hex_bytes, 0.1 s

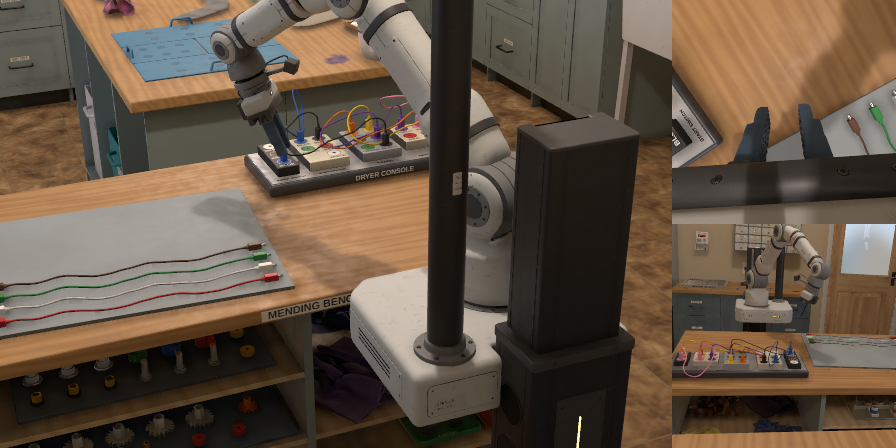R -123 761 1914, 37 93 -5, -13 0 -99, 26. Base. Camera 937, -1 44 90, 100 2 0

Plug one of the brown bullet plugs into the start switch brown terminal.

72A9137A68558F3767C30800800800
